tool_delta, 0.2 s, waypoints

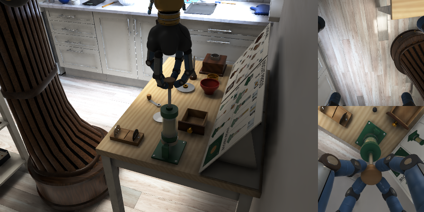R 22 398 705, 0 100 1, 85 0 -52, 30, tips 0 -24 177, 25 -1 177, 0 25 177, -25 0 176. L 37 435 1638, 0 100 0, 29 0 -96, 195, tips 0 110 179, 110 0 179, 0 -110 179, -110 0 179. Base. Camera 1576, -2 57 82, 100 3 0

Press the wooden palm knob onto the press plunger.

R500499486500500500485t500525484i464501476m500461474r536500475 L500500499500500500500 B500500500
